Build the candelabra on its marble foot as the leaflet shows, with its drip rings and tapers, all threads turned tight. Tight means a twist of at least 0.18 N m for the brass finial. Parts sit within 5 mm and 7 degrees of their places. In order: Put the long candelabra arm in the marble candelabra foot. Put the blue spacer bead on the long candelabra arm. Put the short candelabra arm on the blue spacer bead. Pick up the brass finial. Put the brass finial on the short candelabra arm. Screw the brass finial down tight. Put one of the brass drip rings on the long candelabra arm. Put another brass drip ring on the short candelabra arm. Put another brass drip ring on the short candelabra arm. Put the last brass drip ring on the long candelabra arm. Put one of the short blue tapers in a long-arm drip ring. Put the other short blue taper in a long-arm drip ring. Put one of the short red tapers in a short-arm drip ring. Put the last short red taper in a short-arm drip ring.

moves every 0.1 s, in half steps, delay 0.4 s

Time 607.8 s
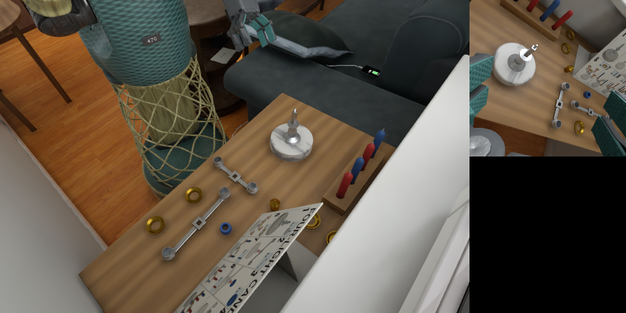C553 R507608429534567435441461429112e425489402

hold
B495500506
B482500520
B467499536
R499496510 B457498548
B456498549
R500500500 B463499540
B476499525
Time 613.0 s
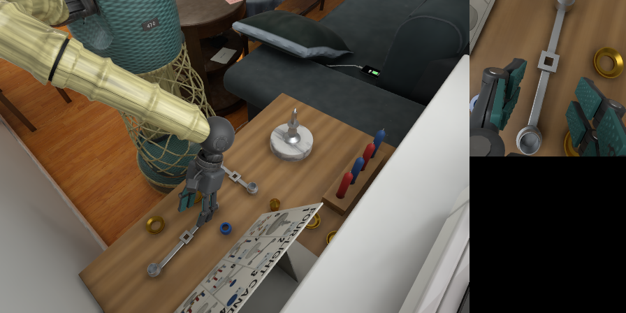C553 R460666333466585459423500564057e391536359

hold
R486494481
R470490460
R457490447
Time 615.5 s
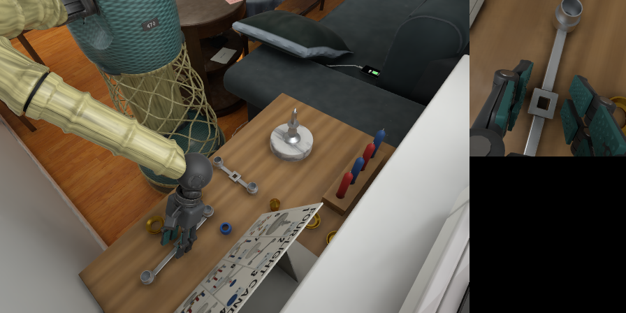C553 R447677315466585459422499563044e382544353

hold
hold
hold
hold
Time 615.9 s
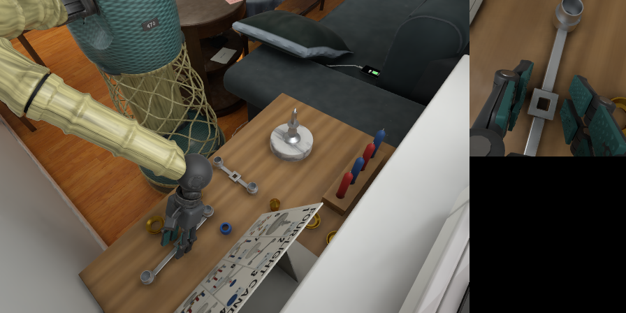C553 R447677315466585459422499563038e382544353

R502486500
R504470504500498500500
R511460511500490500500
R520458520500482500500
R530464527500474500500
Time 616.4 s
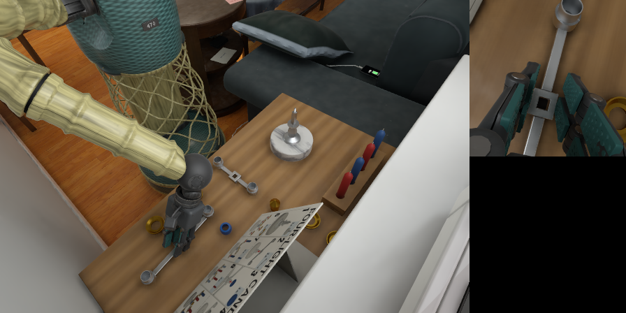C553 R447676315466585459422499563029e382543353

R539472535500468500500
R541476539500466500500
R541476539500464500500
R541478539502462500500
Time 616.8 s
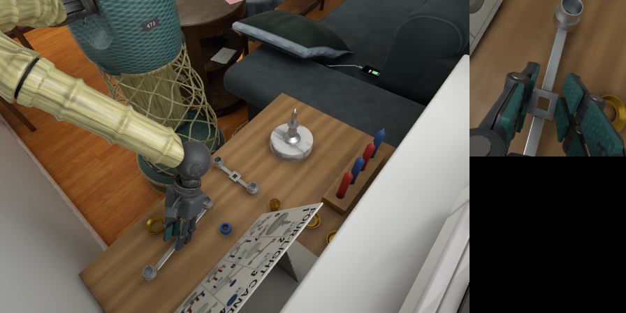C553 R451668319472585455415499552029e381537356

R541478539502464500500
R542476541502464500500
R542478541500462500500
R542478541500462500500
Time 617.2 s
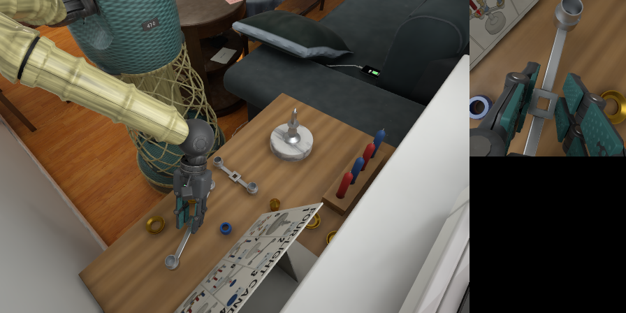C553 R459663327485585449404499527029e382532358

R541476539500464500500
R541476539502464500500
R541478539502464500500
R542478541500462500500
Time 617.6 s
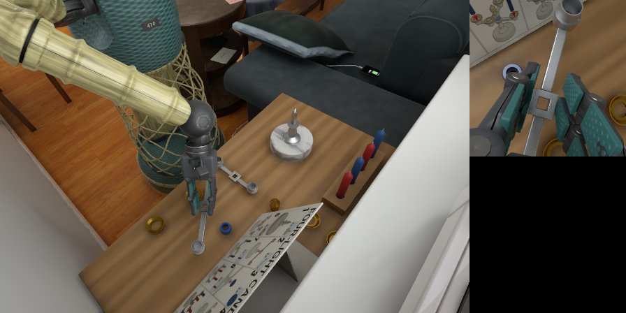C553 R468659336499585447400499499029e382527360

R542478541500462498500
R542478541502464498500
R540478541502464500500
R541478539500462500500
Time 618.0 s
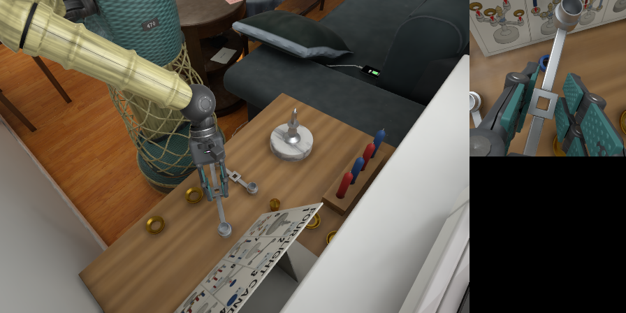C553 R477654345514585449404498471029e383524362

R542476541500462500500
R542476541500462500500
R542476541500462500500
R542478541502464500500
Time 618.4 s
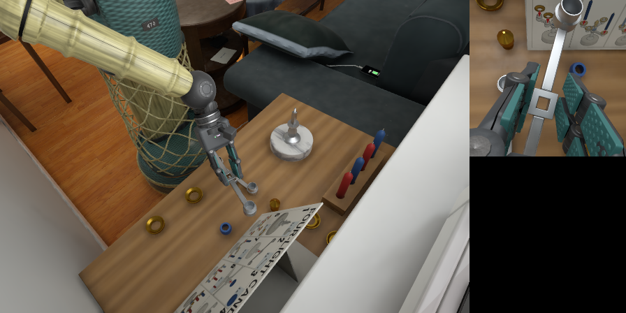C553 R486650354528585455416499445029e382521364

R540478541502464500500
R540476541500462498500
R542476541500462498500
R542478541502464500500
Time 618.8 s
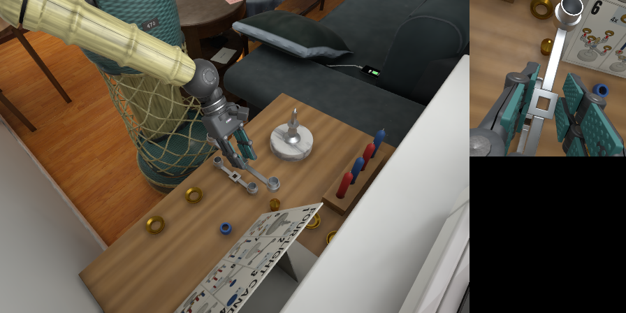C553 R495645363539585465435498424029e384518366

R542478541500464500500
R541478539500464500500
R540478539500464500500
R540476541502462498500
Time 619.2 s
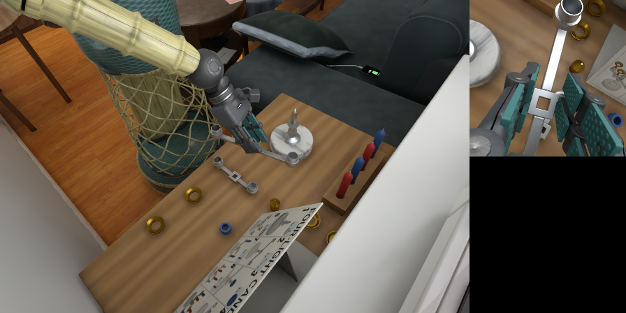C553 R504640372547585478459499409029e386514369

R540476541502462498500
R540478541500462500500
R540478539500464500500
R540478541500462498500
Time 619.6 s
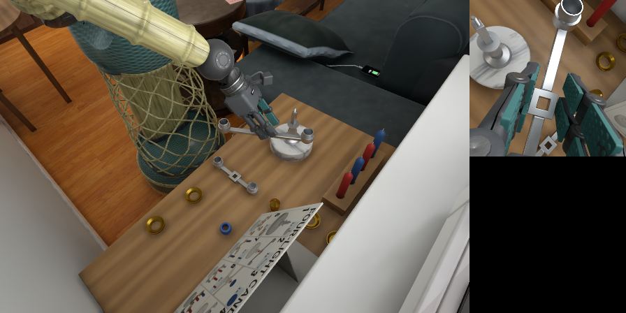C553 R513636381552585492486499401029e390513371

R540478541500462498500
R540478541502462500500
R540478541502462500500
R537484537500464498500
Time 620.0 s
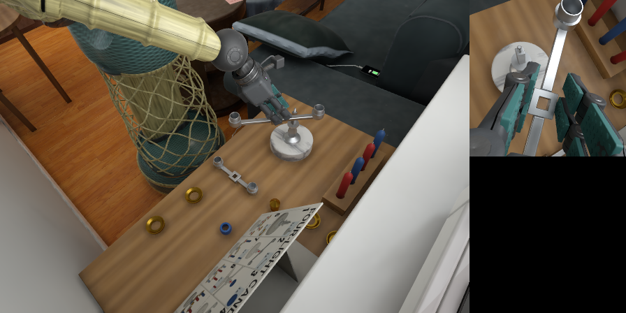C553 R522631390552585506514499401029e389524364

R533492533500464498500
R524508526502466498500
R516524517502470498500
R507530507500478500500
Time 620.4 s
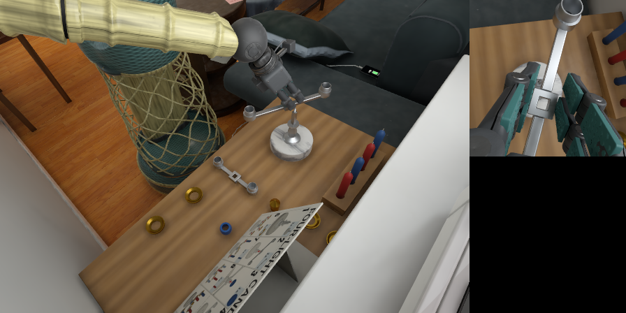C553 R530627398548585521542499409029e393538359

R500526504500486500500
R500516504
hold
R500500500
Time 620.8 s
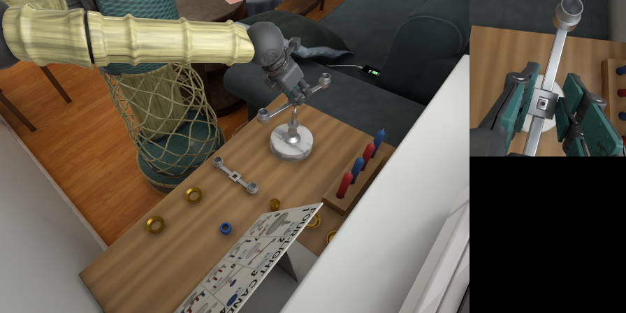C553 R534631402542585531561499421029e397550356

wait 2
R500502496498498498500
R499506494496496498500
R499514494
R502520498
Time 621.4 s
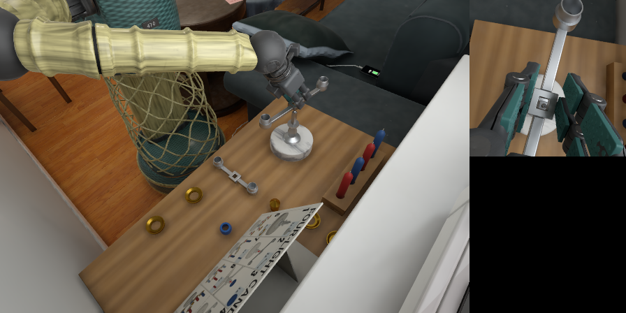C553 R534633403541585533563499422029e398553355

R500524500
R500524500
R500530500
R500538500
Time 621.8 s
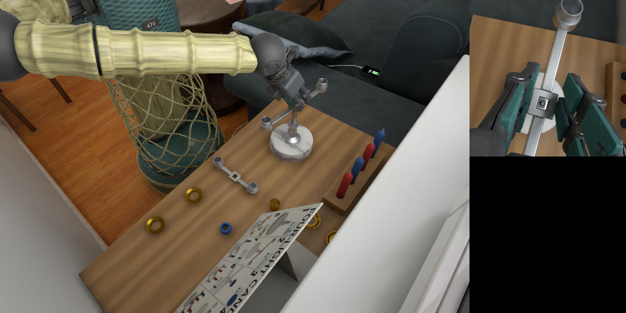C553 R534635401541585532564498423029e398554355

R500542500
R500540500
R500530500
R500520500e506504501
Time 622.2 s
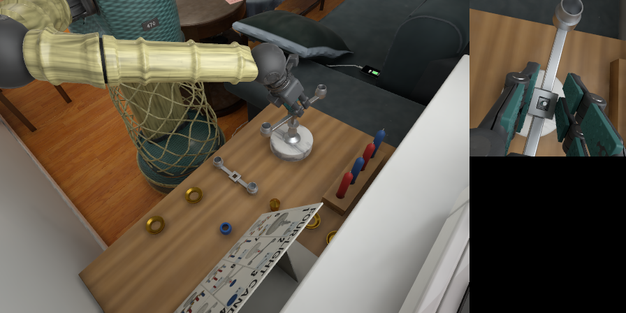C553 R534642401541585532564498423029e399558354

R500510500
hold
hold
R498510500500500500516
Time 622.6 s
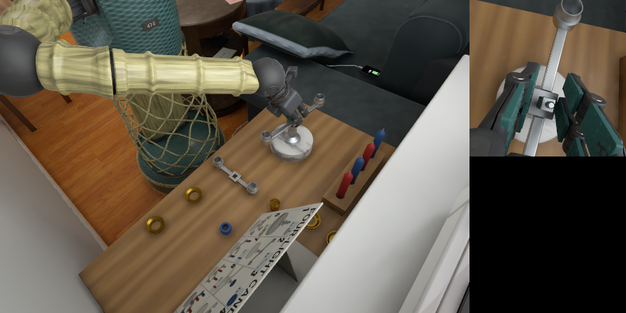C553 R534650401542585532564498423030e401561354

hold
hold
hold
R500488500
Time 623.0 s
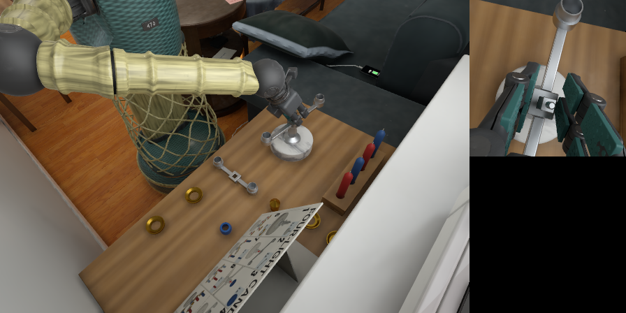C553 R534650401542585532564498423029e401561354

R500474500500502500500
R498458498500508498500
R498442498502516498500
R496434496502524498503
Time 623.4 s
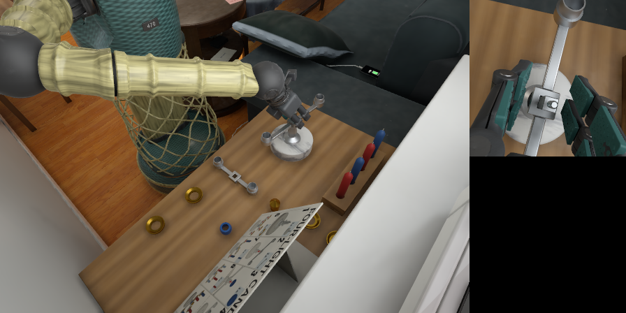C553 R534651401541585532564498423046e401561354

R491440491502532496503
R482456479504536496500
R471472464504536496500e465424517
R464486453502536496500
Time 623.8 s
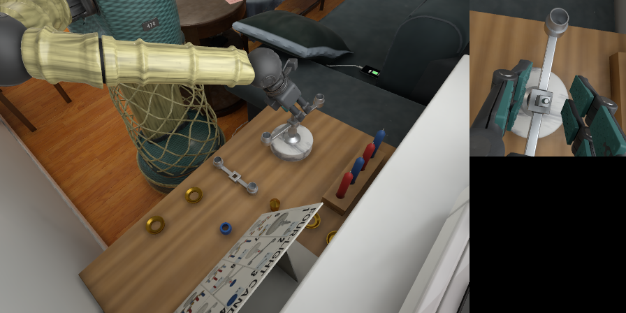C553 R533639401546584528555498416046e397551355

R457492447501538494500
R455496446501538494500
R453498444502538496500
R455498446500536496503e485434535
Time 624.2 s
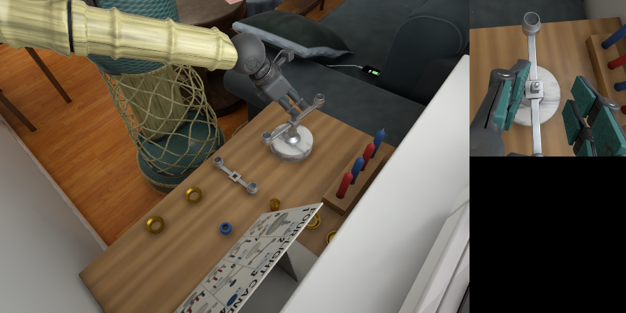C553 R529632395554582517533498406049e392539358

R457498447500536496500e473464514
R455500448500536496500e457498490
R453500444500538496500
R455498444499538494500
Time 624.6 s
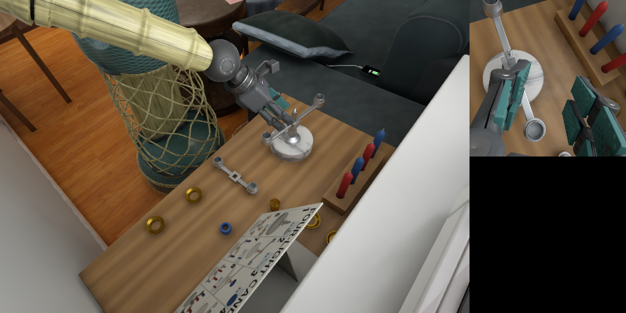C553 R518631381562579500502498400050e385518366

R455496444497538494500
R455498446497538494500
R455500446497538494503
R453504446498538496500
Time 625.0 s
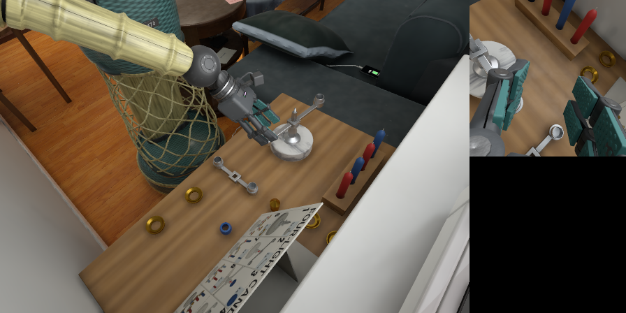C553 R508631369562576483475499403052e373522361

R455504446496538496500
R460512451496538496500
R464528457496538496500
R466542461496538496500
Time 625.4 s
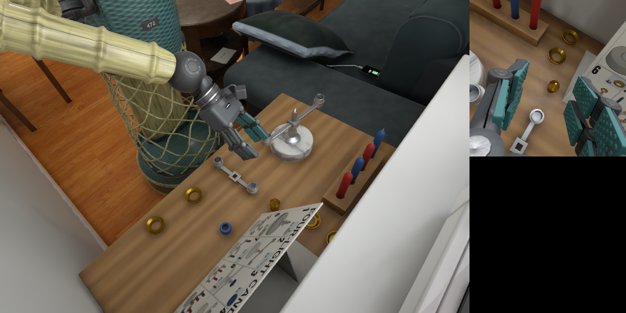C553 R498631356558573465448500414055e363529357

R471552466496538496500
R473558470496538496503
R473562470494538497500
R473562470494538499504
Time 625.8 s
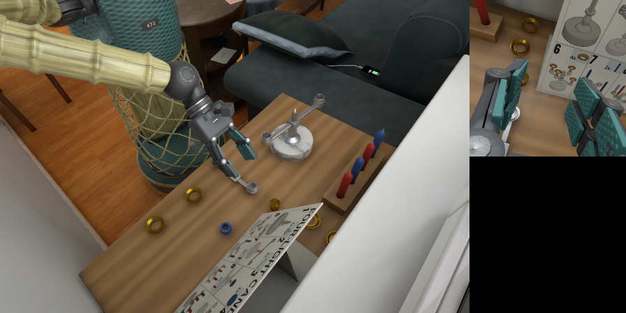C553 R490636346548570448426500432055e361535354

R473560470494538499500
R473560470494538499500
R475560472496534498500
R482556475496528500500
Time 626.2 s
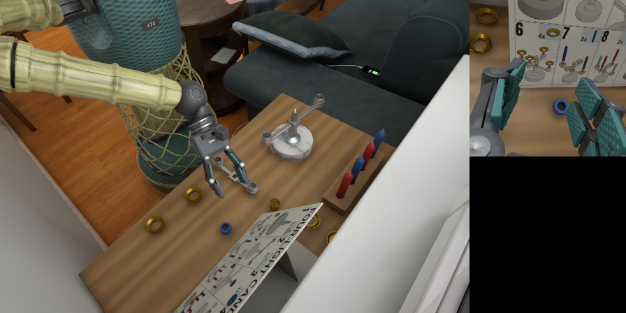C553 R484649339533567434410500456059e368545351

R488546479496520500500
R493532487498512500500
R497514494
R500502500
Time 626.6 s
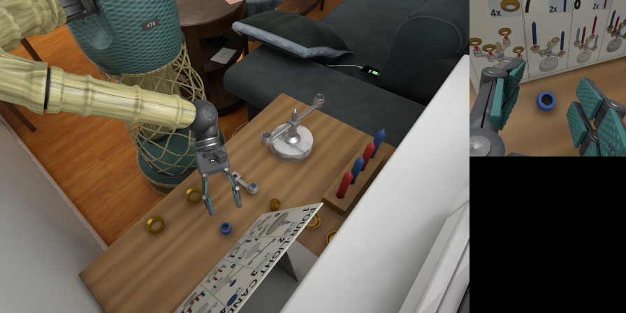C553 R479662332516565425402501480059e376555349

R500500500
hold
hold
hold
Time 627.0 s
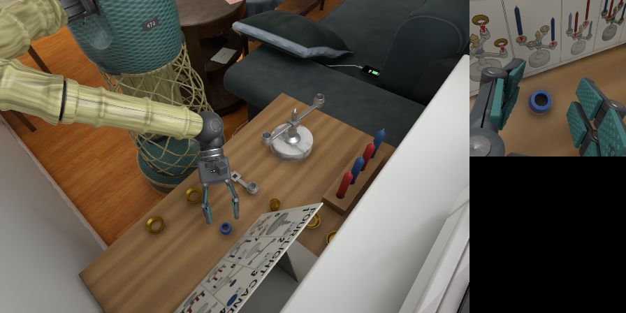C553 R478666330512564424401501485059e379558349

R502508498
R501518494500500500497
R501528488
R503530486500500502493
R503528488
R503526490500500500497
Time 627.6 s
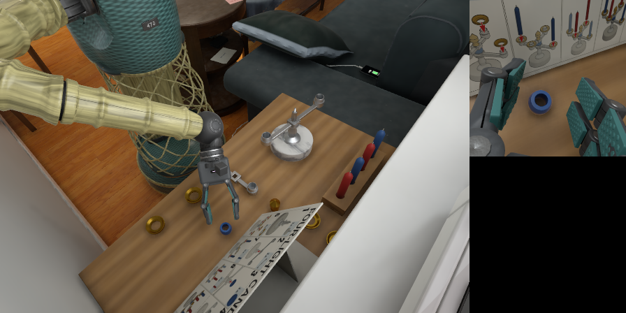C553 R478668330512564424401501485059e379559348

R501522494
R500514496
R502506498
hold
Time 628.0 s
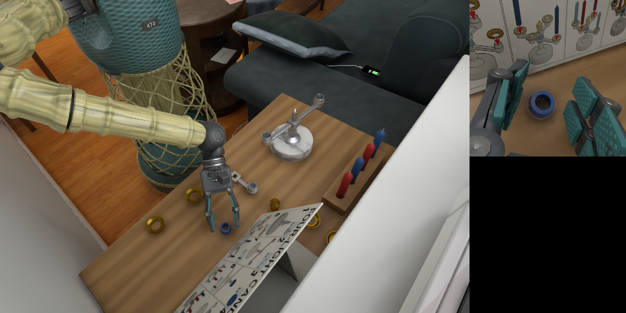C553 R479674327511564424401500485049e381563348

R500500500
R500500500500500500475
hold
hold
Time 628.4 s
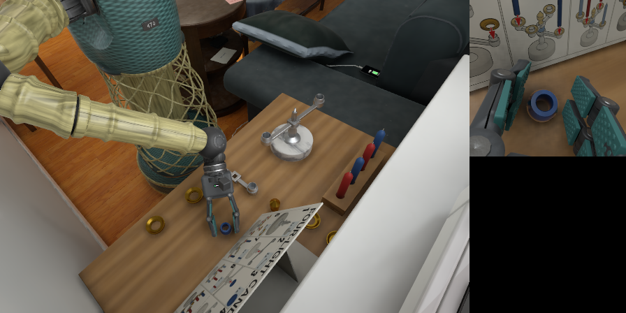C553 R479677326511564424401500485048e382565348

hold
hold
hold
R500482502
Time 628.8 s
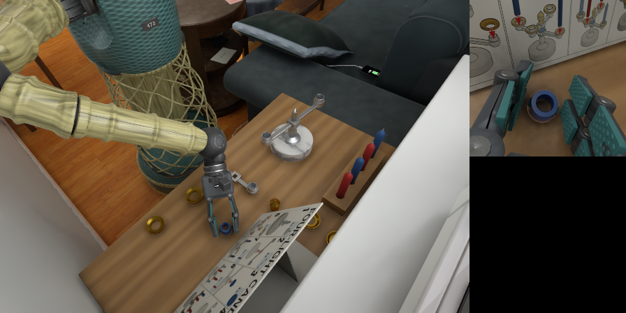C553 R479677326511564424401500485033e382565348

R502464504500498500500
R507442511500494500500
R514426519500488500500
R520412526500482500500e479436512
R525406534500478500500
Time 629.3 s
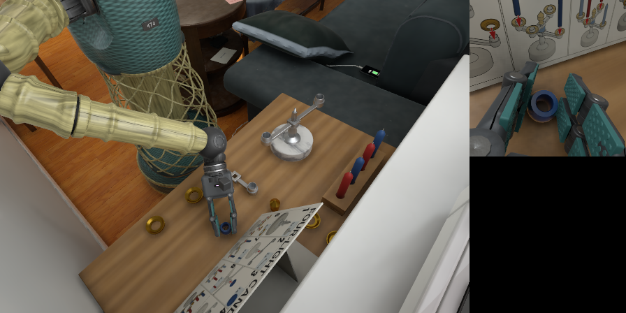C553 R479676326511564424401500485033e381564348

R530402540500476500500
R530402540500474500500
R527404538500474500500
R530406540500474500500
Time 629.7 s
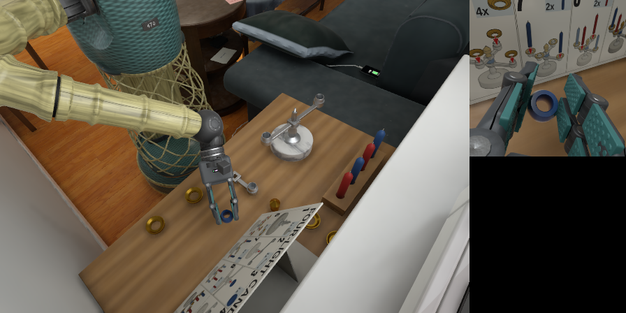C553 R482661330518564425403500477033e377553349

R534416545500474500500
R541430553500474500500
R550454566500474500500
R555476578500474500500
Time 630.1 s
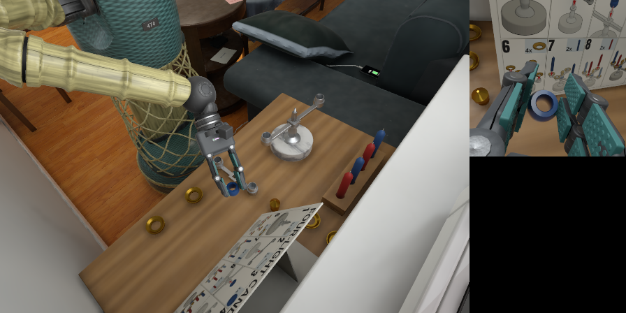C553 R488637339534564431410500456033e369537354

R560492585500474500500
R564498589500474500500
R562500589500474500500
R564500591500474500500
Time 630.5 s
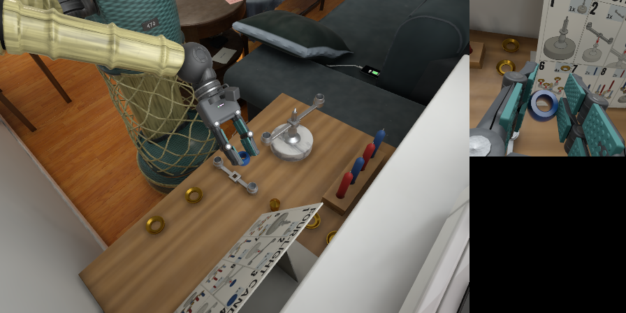C553 R497624353546564438420499440033e371530357

R564502591500472500500
R564502589502472498500
R562500589502474498500
R558504585500474500500
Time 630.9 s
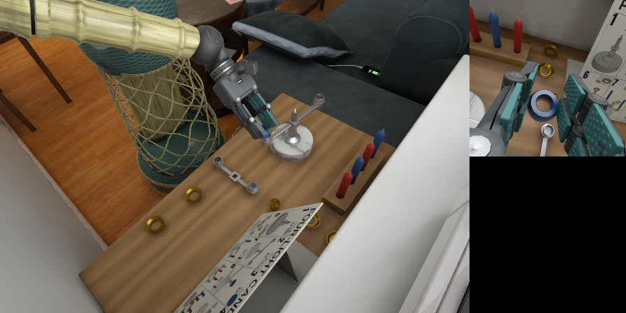C553 R511623372557564448433499426033e384528360

R548518572500476500500
R537530553500478498500
R521536528500484498500
R509534511500490500500
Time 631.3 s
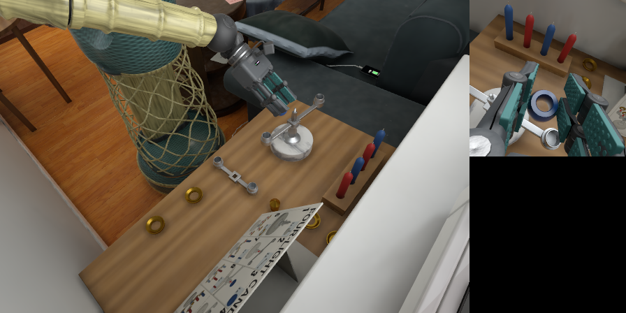C553 R524624392566564461449499414033e396529364

R502522504
R500508500
hold
hold
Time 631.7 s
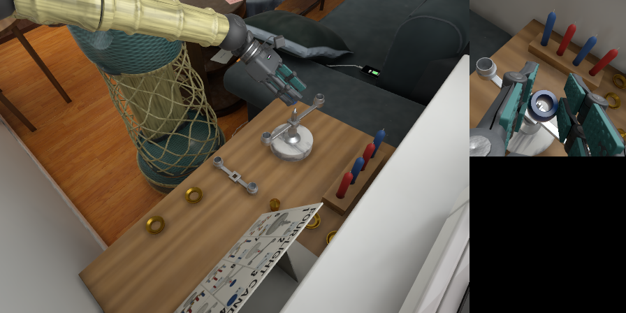C553 R531630402571564470462499408033e402535363

hold
R504502496
R509502491
R511506491502500498500
R509512493
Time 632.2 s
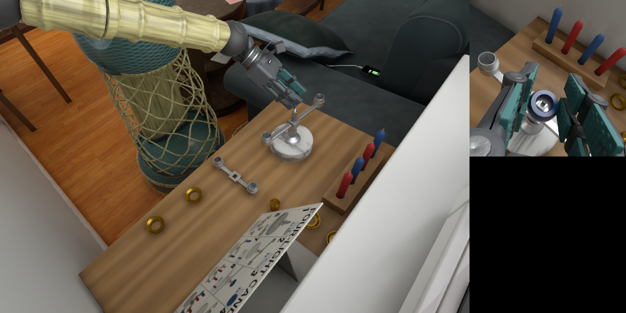C553 R531632402571564471463499407033e402535363

R506518495
R502522500e510510499
R500526502e510512499
R500530500e508520495
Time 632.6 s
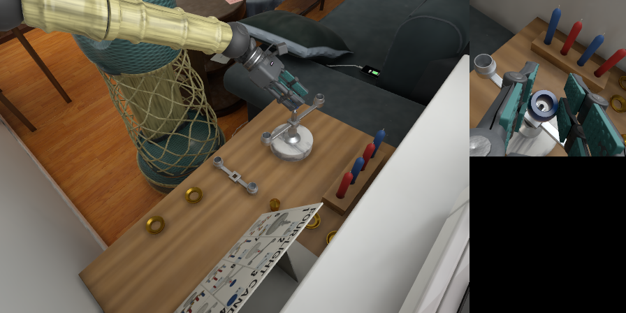C553 R533633400572564471463500407033e403538362

R500536500e507530491
R500538500
R500530502
R500520502
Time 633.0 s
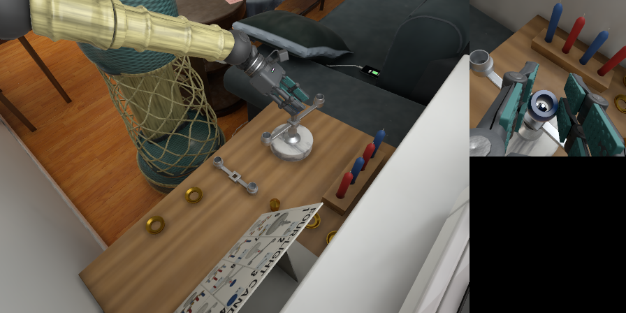C553 R533638400572563471463500407033e405541362

R500510500
hold
hold
R500504500500500502517
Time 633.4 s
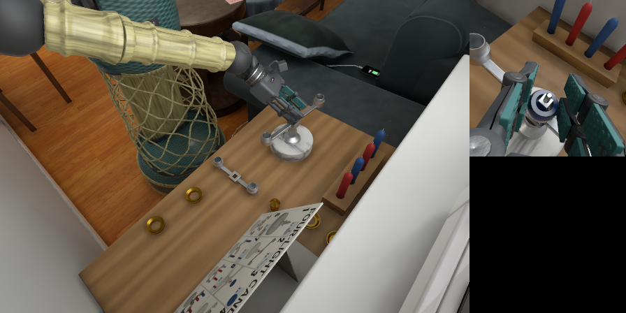C553 R533646400572563471463500407033e407547361

hold
hold
hold
R498492502
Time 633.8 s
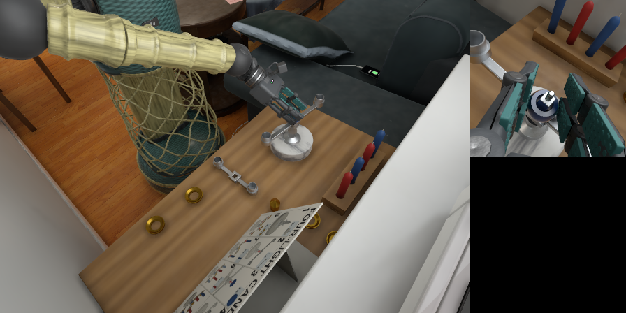C553 R533646400572563471463500407033e407547360

R492480503
R475472508500502500500
R453472514500506500500
R431480520500510500500
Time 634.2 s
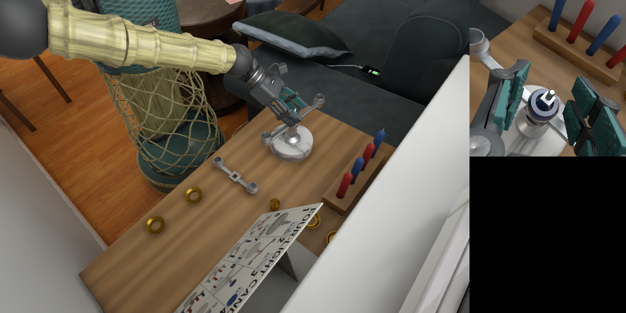C553 R533647400572564471463500407050e407547361

R414490522500512500500
R405496514500514500503
R402500501502516502500
R402502480502516502500
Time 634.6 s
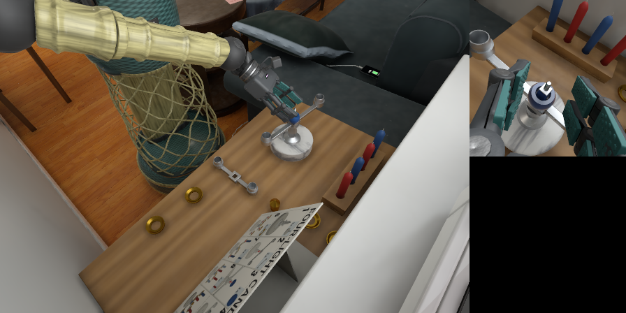C553 R526641402571563469460500408050e401542360

R406504462500516502500
R417516449500516502500e428506482
R433532442500516502500e440518483
R450548434500516502503e452532482
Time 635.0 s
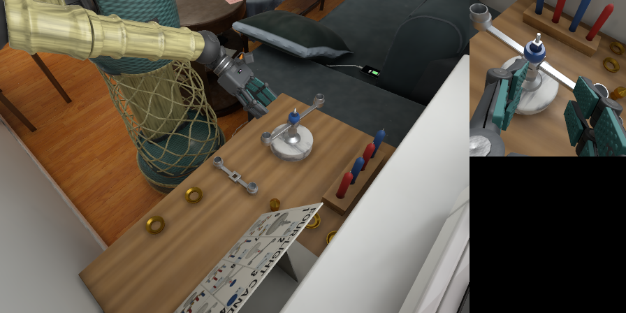C553 R507641404568564463452500412053e392542357

R462562429500516502500
R472570430500514502500
R478572434500514502500
R485564445500512500500
